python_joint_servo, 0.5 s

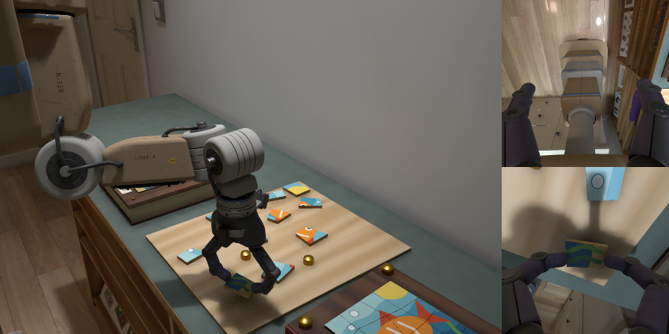R joints -11 -11 114 104 62 -106 -20, -195 -441 36, -1 0 -100, -91 -41 1, 41, tips 0 -29 131, 0 29 131. L joints 116 -15 -94 90 -79 25 -73, 282 -30 330, 0 0 -100, 0 -100 0, 126, tips 0 75 146, 0 -74 147. Torso joints 663. Base. Camera -726 -132 551, 76 -48 -44, -55 -84 -3
right.servo_j([-0.184, -0.189, 1.991, 1.807, 1.083, -1.849, -0.341])
right.gripper.move(0.041)
right.move_thumb(0.000, -0.029, 0.131)
right.move_index(0.000, 0.029, 0.131)
left.servo_j([2.019, -0.260, -1.641, 1.574, -1.376, 0.430, -1.280])
left.gripper.move(0.126)
left.move_thumb(0.000, 0.075, 0.146)
left.move_index(0.000, -0.074, 0.147)
torso.move(0.663)
base.move(0.000, 0.000, 0.000)

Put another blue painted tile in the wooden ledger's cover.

right.servo_j([-0.173, -0.204, 1.894, 1.862, 1.002, -1.841, -0.408])
right.gripper.move(0.027)
right.move_thumb(0.000, -0.020, 0.127)
right.move_index(0.000, 0.015, 0.125)
